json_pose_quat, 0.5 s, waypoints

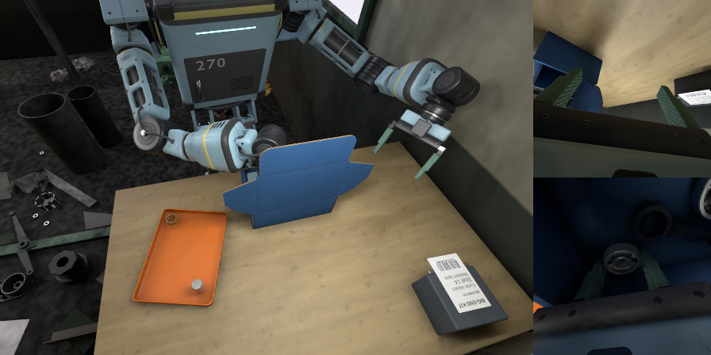R 564 -1 875, 23 -2 -97, 7 100 -1, 51. L 602 334 999, 24 -53 -81, 91 41 0, 110. Base. Camera 907 -151 1483, -58 22 -78, 33 95 3
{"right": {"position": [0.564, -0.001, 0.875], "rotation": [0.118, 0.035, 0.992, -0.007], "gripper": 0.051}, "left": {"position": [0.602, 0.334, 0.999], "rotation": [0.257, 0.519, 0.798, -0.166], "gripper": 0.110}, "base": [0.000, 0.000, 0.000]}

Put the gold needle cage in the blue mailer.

{"right": {"position": [0.565, -0.001, 0.878], "rotation": [0.114, 0.035, 0.993, -0.007], "gripper": 0.062}}
